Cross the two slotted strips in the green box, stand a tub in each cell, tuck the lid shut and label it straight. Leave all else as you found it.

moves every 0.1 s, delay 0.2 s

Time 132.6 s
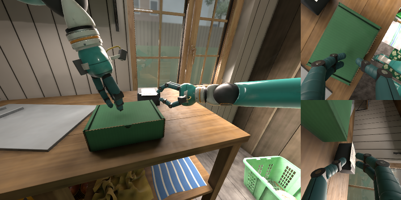C523 R511538357418520554483402511022t500480646i512519647m488519647e612507277 L475530316523596514565496424025t500520644i512480646m488476646e399456269 E489523

R500500500 L480494511489471493500
L481494511489471493500t500502500
L481494511489471493500
L481493511489472494500
L482495510489474494500
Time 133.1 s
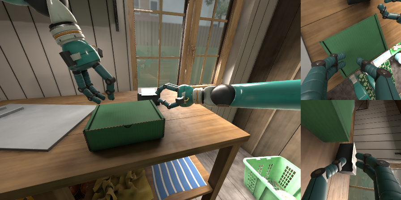C523 R510540358419520555483402512022t500480646i512519647m488519647e611507278 L465526321530595510592474472025t500522646i512479647m488480646e393456265 E489523

L486496508491479495500e497498497
L491497505494486497500
L496498503498493499500
hold
hold
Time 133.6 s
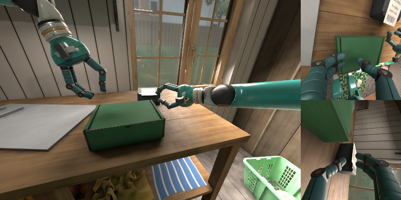C523 R510540358419521555483402512022t500480646i512519647m488519647e611507278 L456523326536593508590463521026t500522645i512479647m488480646e391455263 E489523

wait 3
L501500499
hold
hold
R493500504t500502500i500498500m500498500
R485500509t500504499i500497499m500497499
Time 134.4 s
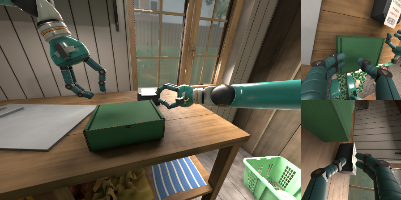C523 R510540358419521555483402512022t500480646i512519647m488519647e611507278 L456523326536593508590463525026t500522645i512479647m488480646e390455263 E489523

R482500512t500502500i500498500m500498500
R483501512t500505498i500497499m500497499
R483501511t500503500i500498500m500498500
R484501510t500504500i500496500m500496500
R491501507i500497501
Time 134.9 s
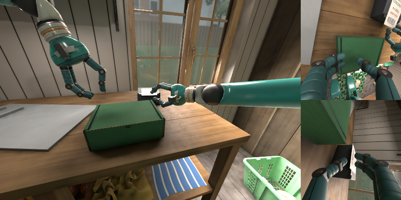C523 R503540362419520554483402512016t500483645i512517646m488516646e605508282 L456523326536593508590463525026t500522645i512479647m488480646e391455263 E489523

Rt500504501i500496501m500496501
R500500500t500504500i500496500m500496500
Rt500504500i500495500m500495500
Rt500505500i500494500m500495500
Rt500504500i500495500m500495500
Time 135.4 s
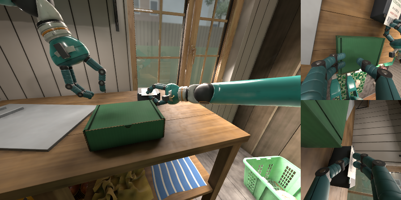C523 R498540365419521555483402512006t500489645i512512647m488512647e601508285 L456523326536593508590463524026t500522645i512479647m488480646e390455263 E489523

Rt500502500i500497500m500498500
Rt500505497i500495497m500496497
Rt500511494i500492495m500492495
Rt500514492i500489494m500489494
R500499499m500490496
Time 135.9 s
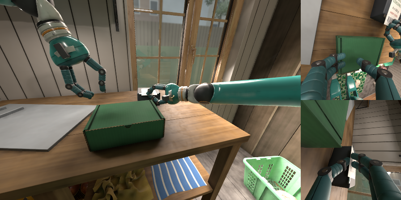C523 R498540365419521555483402512000t500492645i512507647m488508646e601508285 L456523326536593508590463524026t500522645i512479647m488480646e390455263 E489523

R500494500500499500500
R500487500500498500500
R500478501501497500500t500512494
R500472502501497500500
R500470502501497500500
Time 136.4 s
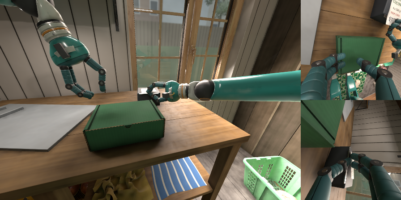C523 R498536365418520553483402511000t500494644i512507646m488506646e602506286 L456523326536593508590463525026t500522645i512479647m488480646e390455263 E489523

R499471501501496500500
R497475494500496500500
R494480484500497499500
R489490471499497499500
R485496460499497500500
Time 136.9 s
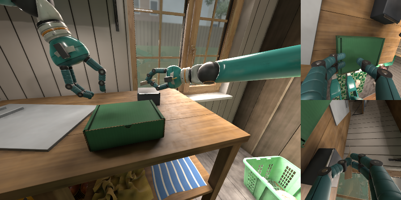C523 R497522364415520548482402509000t500494644i512507646m488506646e605493291 L456523326536593508590463525026t500522645i512479647m488480646e390455263 E489523

R484500455499498500500
R484500454499498499500
R484500454498497499500e504507494
R484500454498497500500e502508495
R484501454498498500500
